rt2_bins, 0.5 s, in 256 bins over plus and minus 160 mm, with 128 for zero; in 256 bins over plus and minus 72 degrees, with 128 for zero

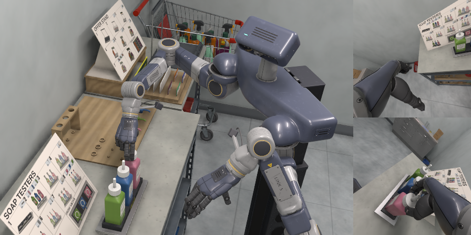R 452 -141 185, 0 0 -100, 38 92 0, 35, tips 14 21 124, 24 71 125, 6 71 125, -10 40 59, -21 39 54. L 348 350 381, 0 0 -100, -100 0 0, 96, tips 15 12 123, 21 -106 124, 4 -106 125, -13 -107 122, -28 -104 102. Base. Camera 745 1159 1286, -27 -77 -57, -95 29 6

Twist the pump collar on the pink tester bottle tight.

0 127 128 128 127 128 61 201 128 128 128 128 128 128 128 128 128 127 129 127 128 129 127 128 129 128 128 128 128 0 128 128 128 128 128 128 128 128 128 128 128 128 128 128 128 128 128 128
